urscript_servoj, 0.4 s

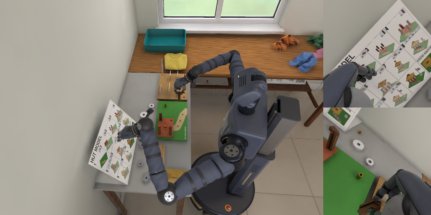R joints 78 78 -77 131 64 -64 43, 457 -270 124, 0 0 -100, 97 25 0, 6, tips 15 31 124, 16 58 125, 7 45 63, -10 42 56, -22 42 51. L joints 76 48 -49 106 59 -97 44, 574 242 243, 0 0 -100, -100 0 0, 96, tips 15 12 123, 21 -106 124, 4 -106 125, -13 -107 122, -28 -104 102. Torso joints 579. Base. Camera 201 717 1187, 24 -59 -77, -94 -33 -4
servoj([1.3645, 1.3655, -1.3506, 2.2867, 1.1253, -1.1113, 0.7525]) # right
rq_move(240) # right
set_thumb([0.015, 0.031, 0.124]) # right
set_index([0.016, 0.058, 0.125]) # right
set_middle([0.007, 0.045, 0.063]) # right
set_ring([-0.010, 0.042, 0.056]) # right
set_little([-0.022, 0.042, 0.051]) # right
servoj([1.3180, 0.8328, -0.8477, 1.8481, 1.0285, -1.6948, 0.7659]) # left
rq_move(0) # left
set_thumb([0.015, 0.012, 0.123]) # left
set_index([0.021, -0.106, 0.124]) # left
set_middle([0.004, -0.106, 0.125]) # left
set_ring([-0.013, -0.107, 0.122]) # left
set_little([-0.028, -0.104, 0.102]) # left
set_torso([0.579])
set_base([0.000, 0.000, 0.0000])

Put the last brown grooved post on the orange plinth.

servoj([1.3577, 1.0474, -1.3462, 2.3298, 0.9674, -1.3286, 1.0523]) # right
rq_move(255) # right
set_thumb([0.016, 0.045, 0.120]) # right
set_index([0.018, 0.044, 0.120]) # right
set_little([-0.021, 0.042, 0.051]) # right
servoj([1.3187, 0.8328, -0.8468, 1.8471, 1.0297, -1.6949, 0.7651]) # left
set_base([0.000, 0.000, 0.0001])
